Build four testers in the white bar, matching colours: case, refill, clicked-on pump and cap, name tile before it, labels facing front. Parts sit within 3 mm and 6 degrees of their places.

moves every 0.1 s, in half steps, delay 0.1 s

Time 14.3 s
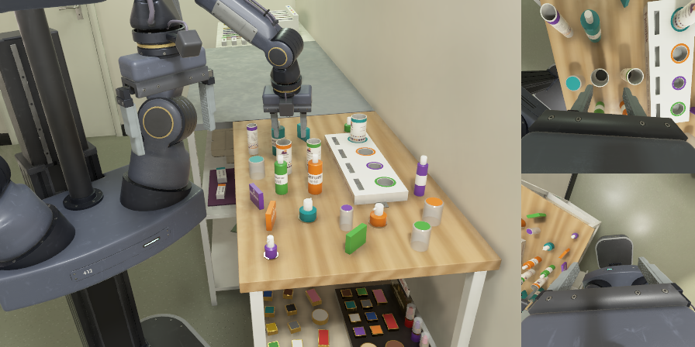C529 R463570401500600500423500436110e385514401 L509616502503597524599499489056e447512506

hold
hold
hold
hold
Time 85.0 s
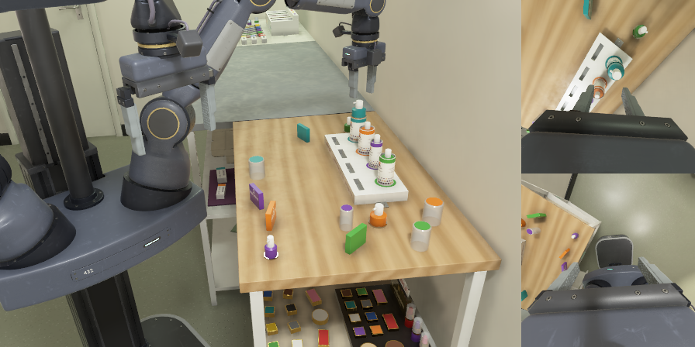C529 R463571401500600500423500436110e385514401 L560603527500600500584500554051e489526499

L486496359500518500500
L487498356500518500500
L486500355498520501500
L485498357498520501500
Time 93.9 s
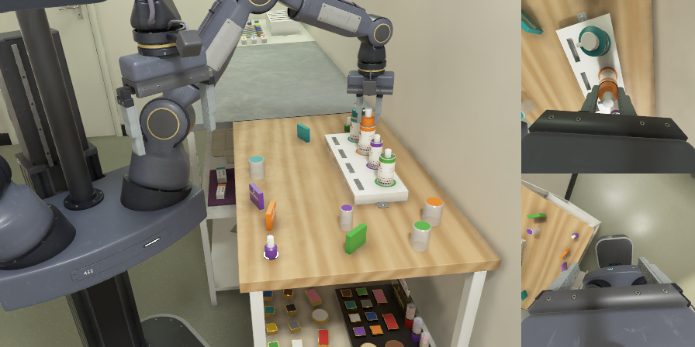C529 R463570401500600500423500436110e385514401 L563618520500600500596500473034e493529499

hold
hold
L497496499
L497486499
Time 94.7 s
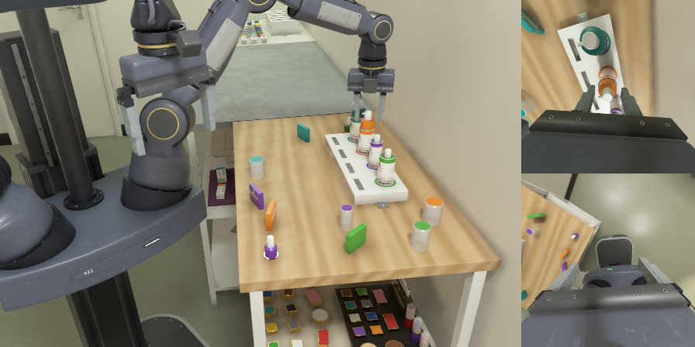C529 R463571401500600500423500436110e385514401 L563614520500600500596500473048e492528499

L459454444500526500500
L438478414500538500500
L423492395500548500500
L416498385500552500500
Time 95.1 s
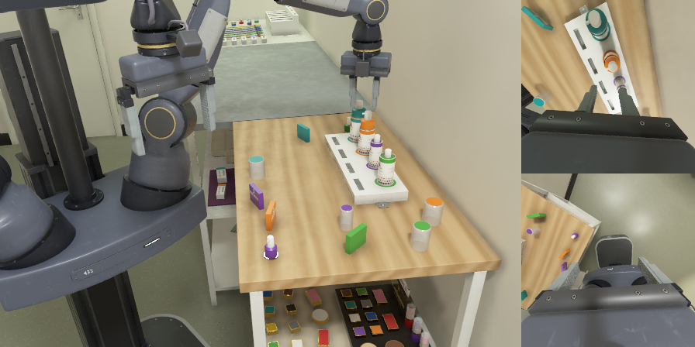C529 R463571401500600500423500436110e385514401 L555603509500600500590500457041e481521498

L414498381500554500500
L413498379500554500500
L415498383498552501500
L415498383499552503500
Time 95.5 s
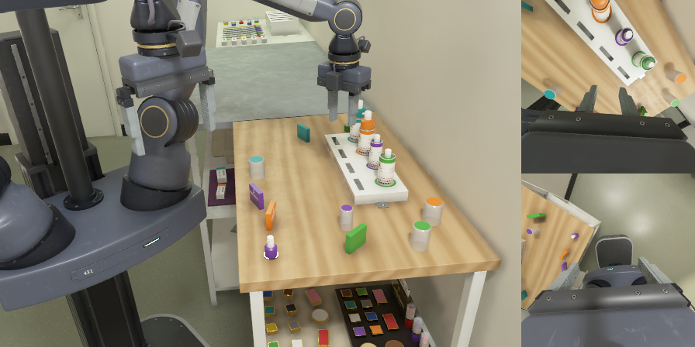C529 R463571401500600500423500436110e385514401 L538603484501600501567500426041e466515501

L413498379499554503500
L413498379500554500500
L413502379500552500500
L415520383498552501500
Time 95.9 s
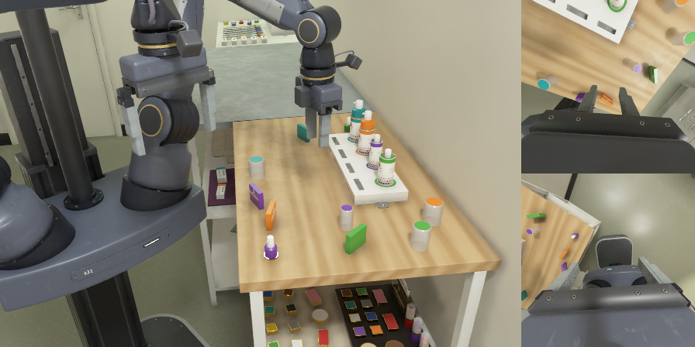C529 R463571401500600500423500436110e385514401 L521603459501600500534500406041e463514503

L417540382498552501500
L418566384498552501500
L425582396498546501500e572518427
L446588426499534503500e568524429
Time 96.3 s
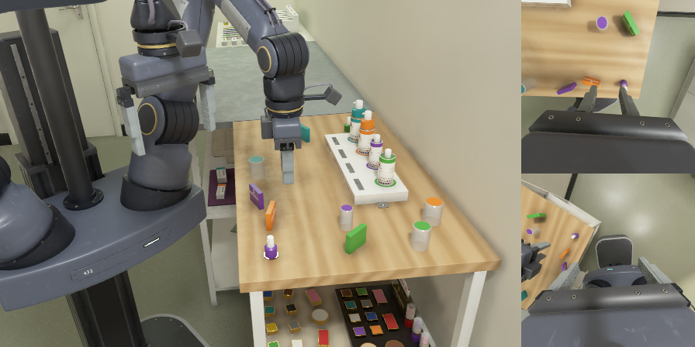C529 R463571400500600500423500436110e385514401 L504611434501600500496500400041e471516495

L466584456498520501500
L484560481498508501500
L493534494
hold
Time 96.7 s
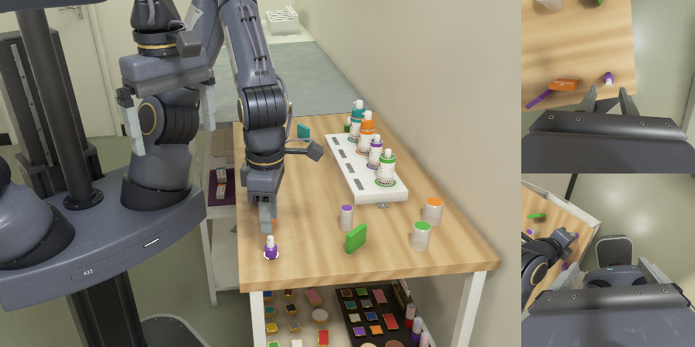C529 R463571400500600500423500436110e385514401 L496627423500600500479500402041e482520482

L498502501
hold
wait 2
L500504500
L500512500
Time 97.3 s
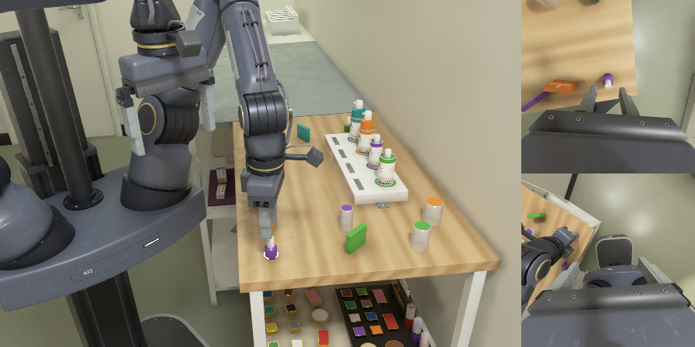C529 R463571400500600500423500436110e385514401 L496629423500600500479500402041e483520482

L500530500
L498544501
L496552502
L496550502499500498460
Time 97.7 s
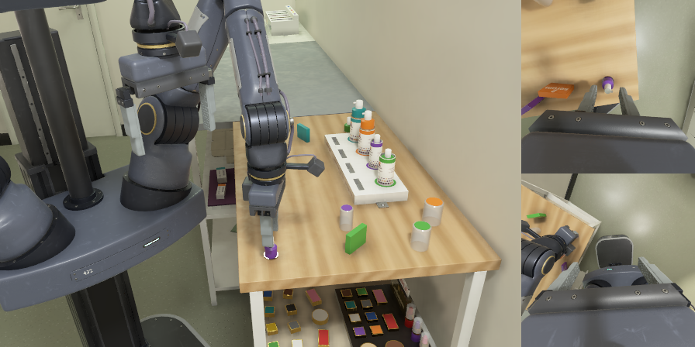C529 R463571400500600500423500436110e385514401 L496635422500600500479500402041e485522478

L498536501
L498520501
hold
L498500501
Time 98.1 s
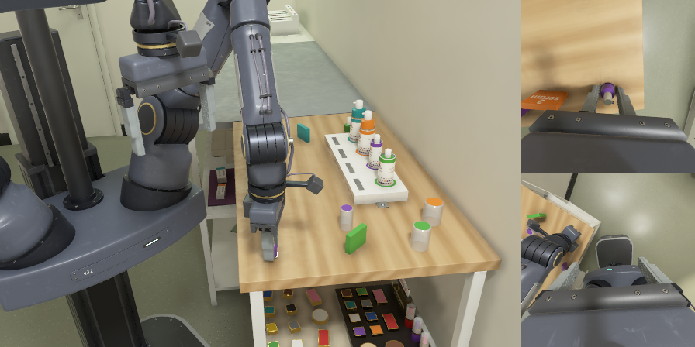C529 R463571400500600500423500436110e385514401 L496643422500600500479500402025e489525473

hold
hold
L507490510500504500500
L519474522500508500500
L543440551500518500500
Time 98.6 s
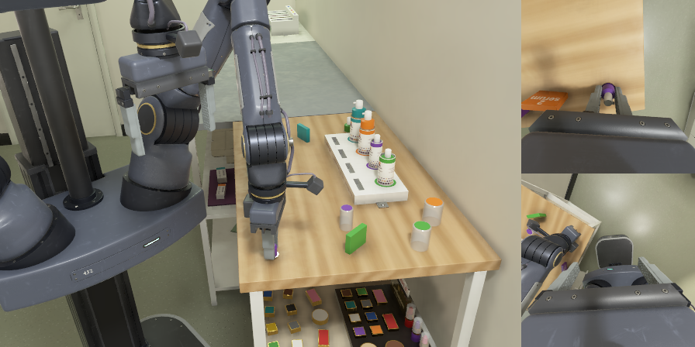C529 R463571400500600500423500436110e385514401 L496643423500600500478500402024e489525474

L567408577502526499500
L584388596502532499500
L589386602500536500500
L591404606500538500500
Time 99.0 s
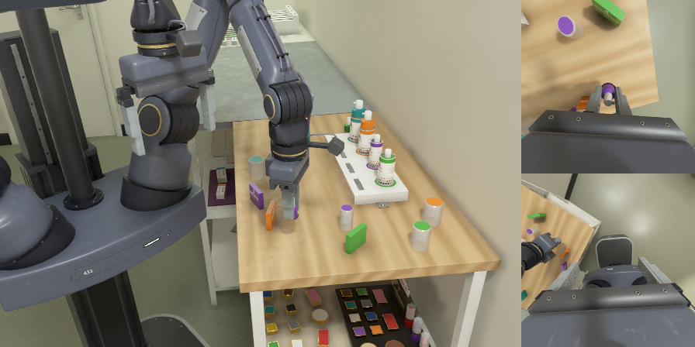C529 R463570401500600500423500436110e385514401 L509626437500600500462500408024e479519492

L591430606502538499500
L593462607502538499500
L593486605502536499500
L593498607502538499500
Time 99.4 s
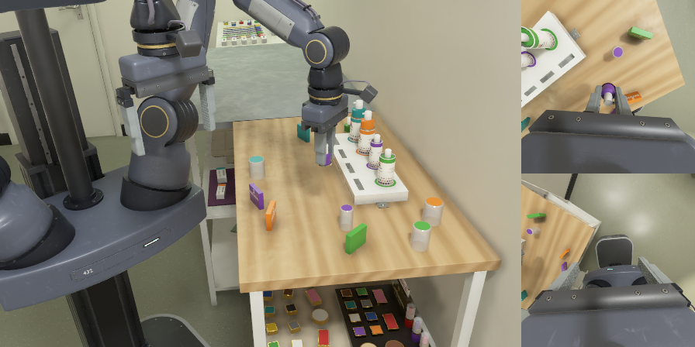C529 R463571401500600500423500436110e385514401 L529611459500600499438499421024e471516499

L591498606502538499500
L590498604499536498500
L590498604499536498500
L581500595501534497500
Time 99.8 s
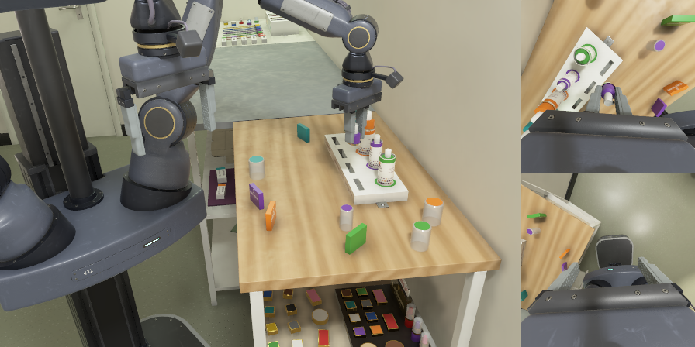C529 R463571401500600500423500436110e385514401 L551610484500600499418499443024e482522500

L570500580501530497500e551536516
L542498549502520499500
L521500526502510499500
L505506506
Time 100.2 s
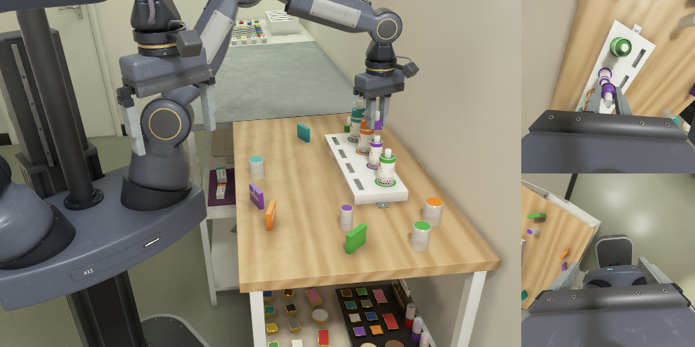C529 R463571401500600500423500436110e385514401 L564611499500600499409500459024e489527502

L499510503
L496508500
hold
hold
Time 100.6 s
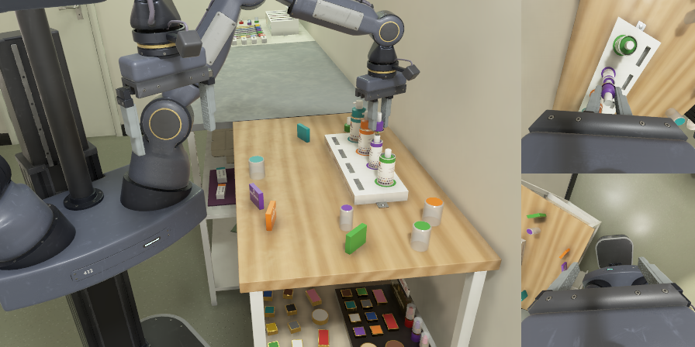C529 R463571401500600500423500436110e385514401 L564613499500600500409500459024e490528502

hold
hold
L497502499
L498506496
L498508496
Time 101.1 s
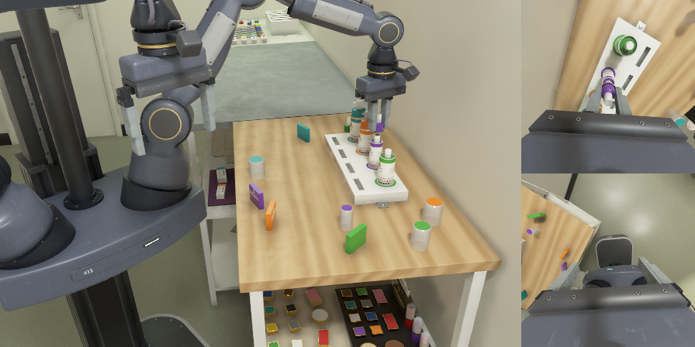C529 R463571401500600500423500436110e385514401 L564613499500600500409500459024e490528502

L497508499
L496510502
L496510502
L497508499
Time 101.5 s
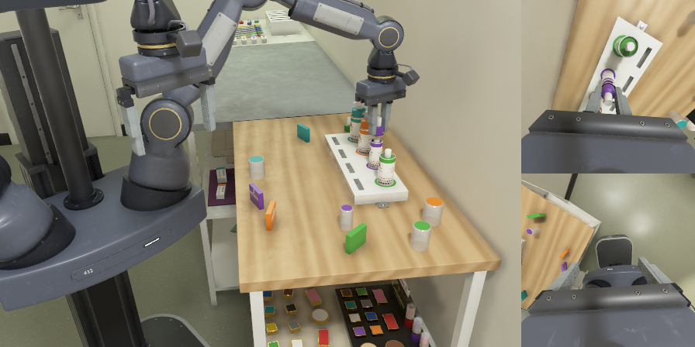C529 R463571401500600500423500436110e385514401 L564616499500600500409500459024e491528502

L497506499
hold
hold
hold
L498504501
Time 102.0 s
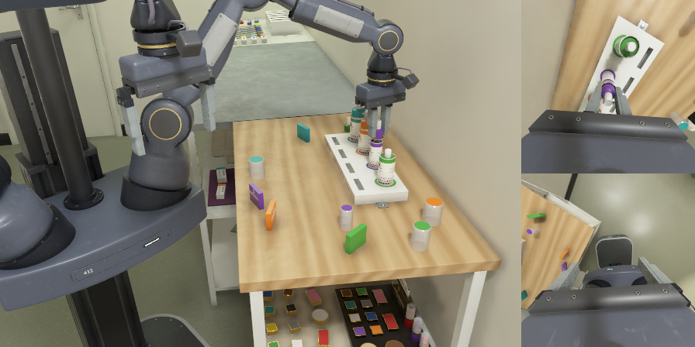C529 R463571401500600500423500436110e385514401 L564617499500600500409500459024e491529502

L498514501
L498520501
L496520500
L496524500498500501500
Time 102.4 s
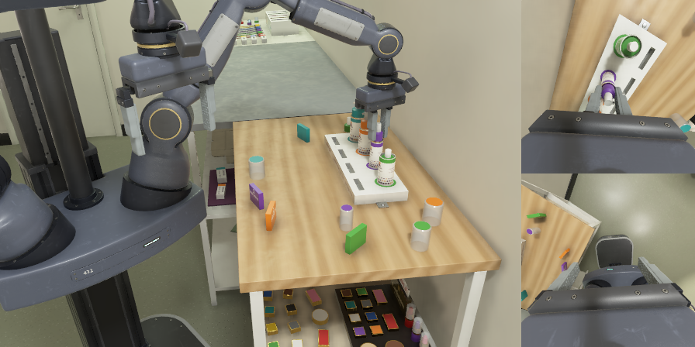C529 R463570401500600500423500436110e385514401 L564619499501600500409500459024e492529502

L497532499
hold
hold
L496510500
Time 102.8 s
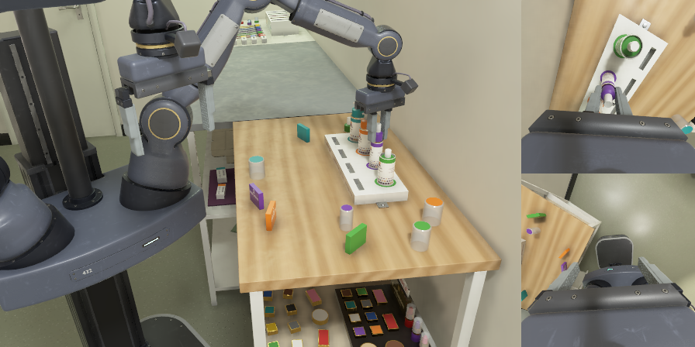C529 R463571400500600500423500436110e385514401 L564620499501600499409500459024e493530502

L496498500
L496484500
L495474498
L495478498
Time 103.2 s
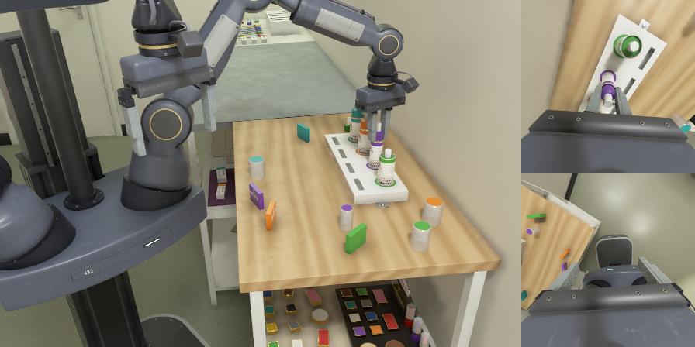C529 R463571401500600500423500436110e385514401 L564619499500600499409499459023e492529502

hold
L497496499
hold
hold
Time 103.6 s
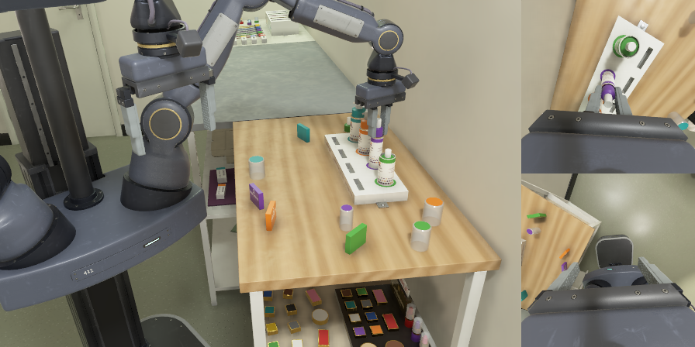C529 R463570401500600500423500436110e385514401 L564617499500600499409500459023e491529502

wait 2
L497510499
L497520499500500500514
hold
L496504500
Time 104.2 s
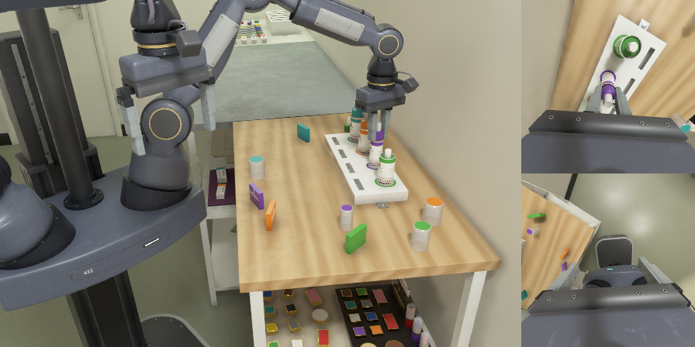C529 R463571401500600500423500436110e385514401 L564620499500600500409500459023e492529502

hold
hold
L498498501
L498496501
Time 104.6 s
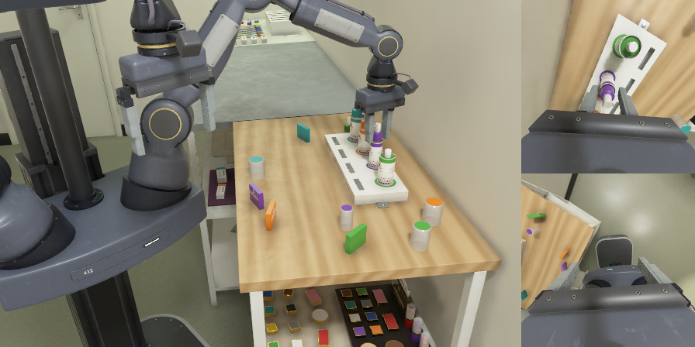C529 R463571401500600500423500436110e385514401 L564620499500600499409500459037e492529502

L498486501
L498470501
L497442499
L496422502500500500510
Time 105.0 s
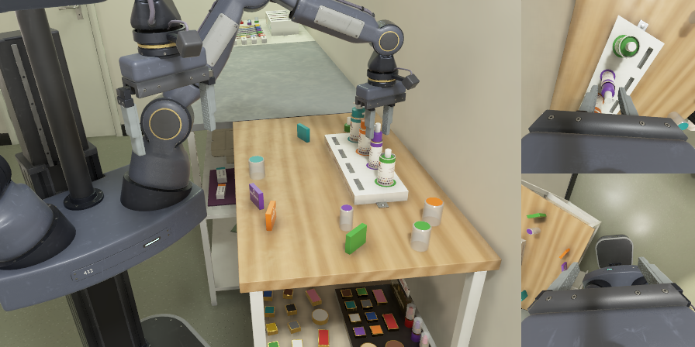C529 R463571401500600500423500436110e385514401 L564616499500600499409500459037e492529502

L495432513500502500500
L496458530500506500500
L495480571500510500500
L494492606500514500500
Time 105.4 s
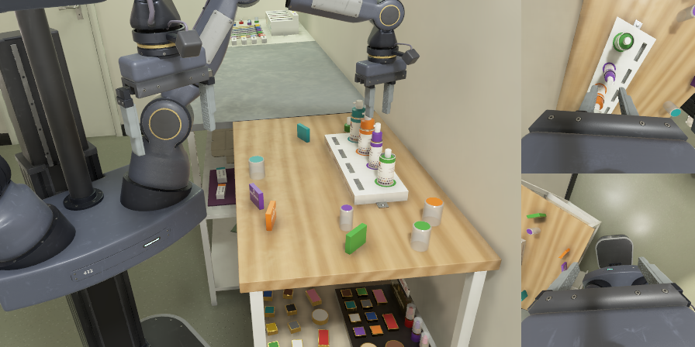C529 R463571400500600500423500436110e385514401 L564604503500600499408500461046e488526502

L492498631500518500500
L491498638500520500500
L489500644502520499500
L490502641501520497500
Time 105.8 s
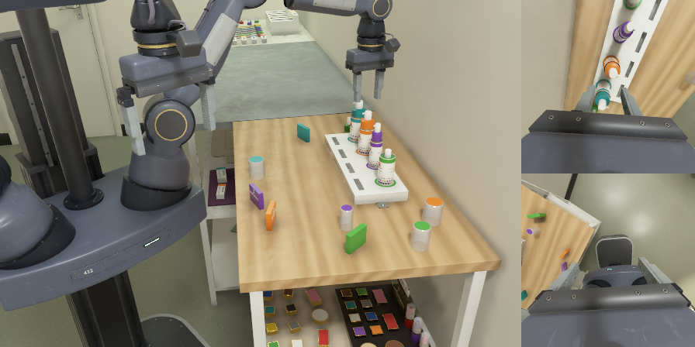C529 R463571401500600500423500436110e385514401 L563604531500600499404499474047e489529508

L491518638502520499500
L492536640502520499500
L494562620500518500500
L494580602500516500500
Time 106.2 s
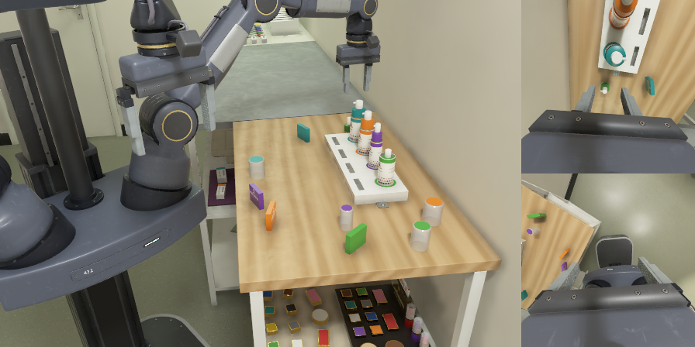C529 R463571401500600500423500436110e385514401 L561611562500600499401500489047e495541522

L495586562502510499500
L497580526
L497554503
L497530499
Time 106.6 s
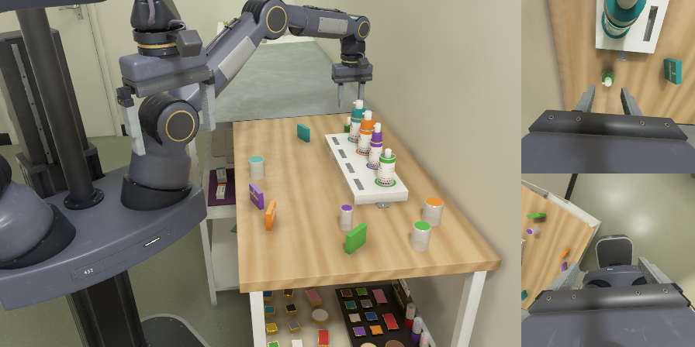C529 R463571401500600500423500436110e384514401 L561627571500600500400500494047e498549527

L498510501
hold
hold
L497498499
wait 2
L497502499
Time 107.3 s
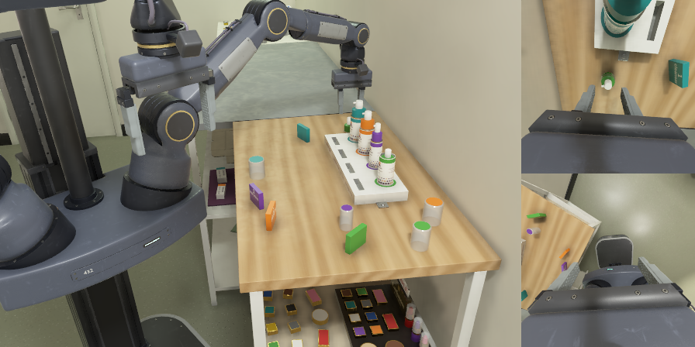C529 R463571401500600500423500436110e385514401 L561629571500600500400500493047e499550527

L497512499
L497528499
L497544499
L497550499
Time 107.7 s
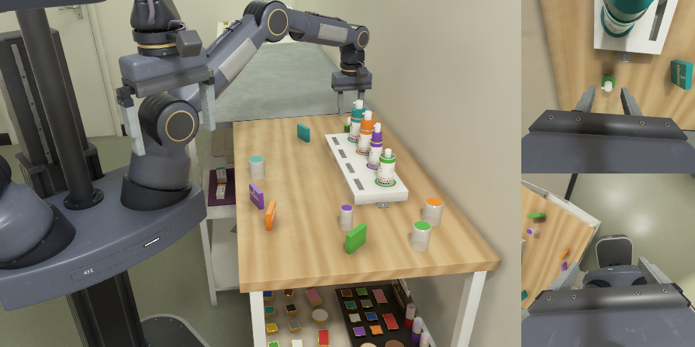C529 R463571401500600500423500436110e385514401 L561632571500600500400500494047e499551527

L498550501500500500460
L498536501500500500460
L498518501500500500460
hold
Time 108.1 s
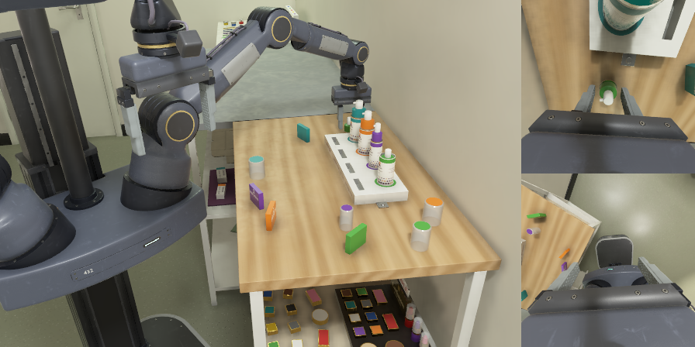C529 R463571401500600500423500436110e385514401 L561642571500600500400500494047e501555529

L497500499
L497498499499500498462
hold
hold
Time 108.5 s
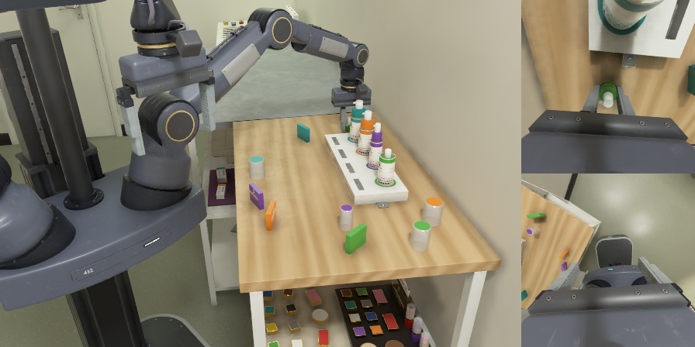C529 R463571401500600500423500436110e384514401 L561643571500600500400500494030e501555529

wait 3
L496486500
L496470500
L498436501
L499404498500498500500
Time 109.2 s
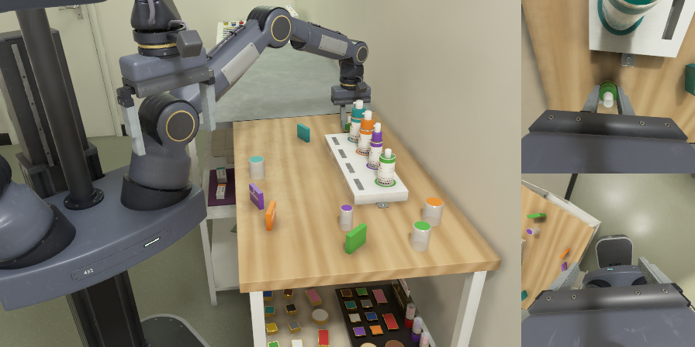C529 R463571401500600500423500436110e385514401 L561641571500600500400500494030e500554529

L499384487500490500500
L498378472500476500500
L500382443500448500500
L503394415500422500500
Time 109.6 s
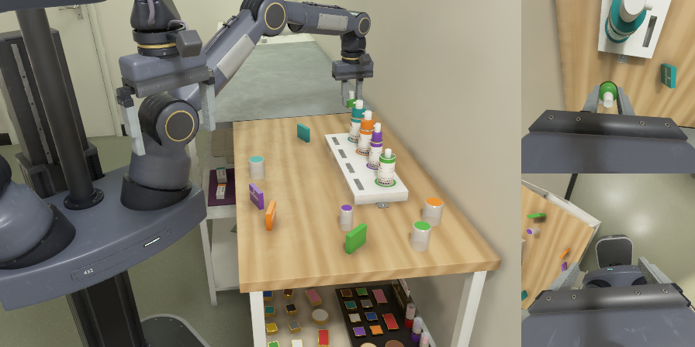C529 R463571401500600500423500436110e384514401 L561619568500600500401500485030e497545525

L501428398500410500500
L501464394498404501500
L501486394498402501500
L503494393498400501500
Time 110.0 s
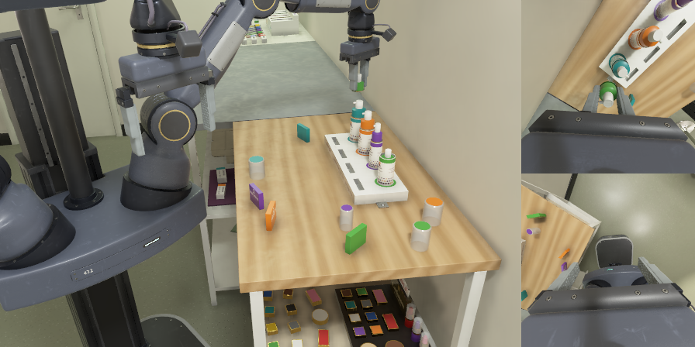C529 R463571400500600500423500436110e385514401 L562603548501600500428501431030e492533513

L501498394500400500500
L502500391500398500500e488480468
L503498393500402500500
L502498391499398498500
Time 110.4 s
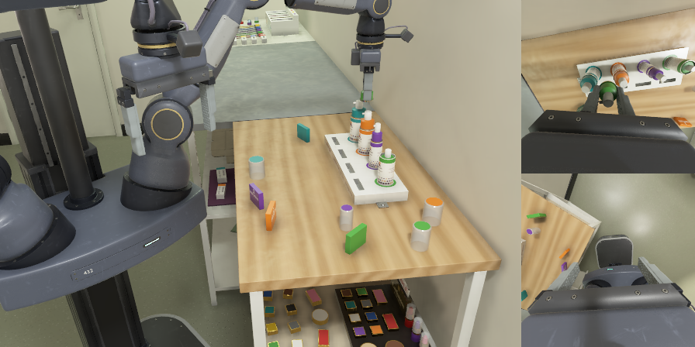C529 R463571400500600500423500436110e385514401 L563603525500600501491501400030e489528504

L502498391499398498500
L502498395498400501500
L503498393498400501500
L501498394500402500500
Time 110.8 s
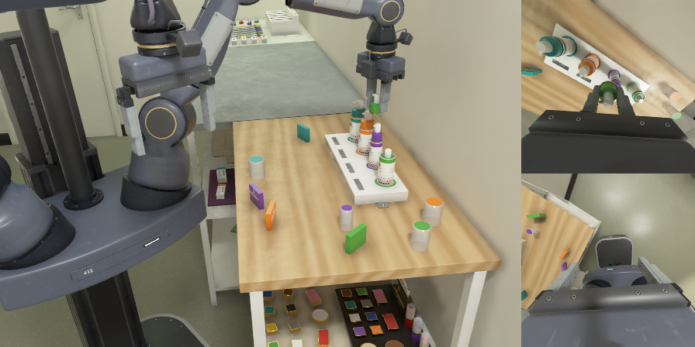C529 R463571401500600500423500436110e385514401 L565603503500600501560500420030e488525497

L501500398500408500500
L501508416499420498500
L501528445499446498500
L498546472500472500500
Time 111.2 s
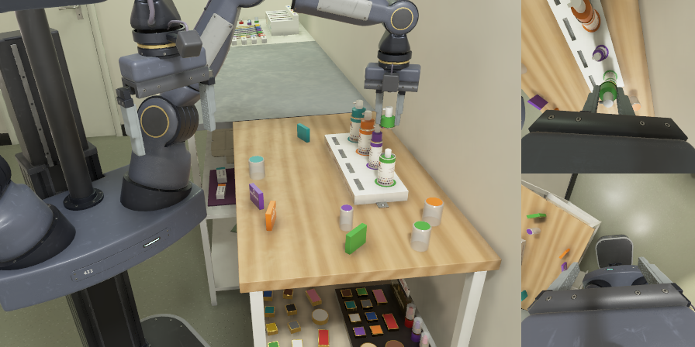C529 R463571400500600500423500436110e385514401 L566604482500600501596501472030e490525489

L497542493500490500500
L497530499
hold
hold
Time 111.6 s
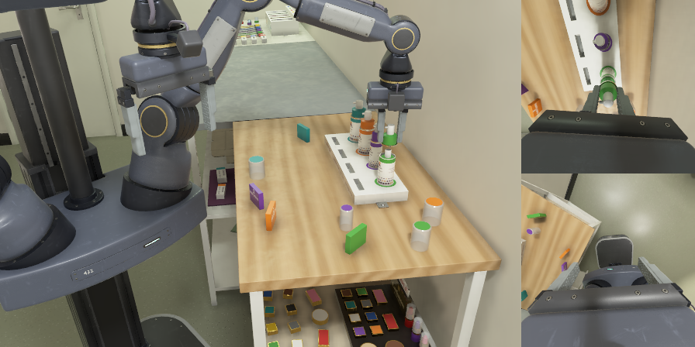C529 R463571401500600500423500436110e385514401 L566613478500600501599501485030e493527487

L496498500
hold
hold
hold
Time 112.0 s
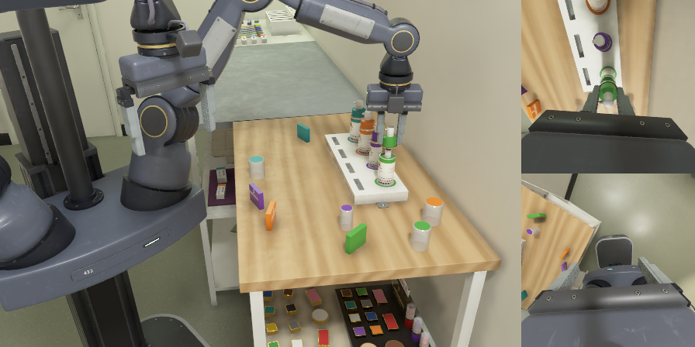C529 R463571401500600500423500436110e385514401 L566613478500600501599500485030e493527487

L498500501
L497504499
L496508500
L496510500
L498510501
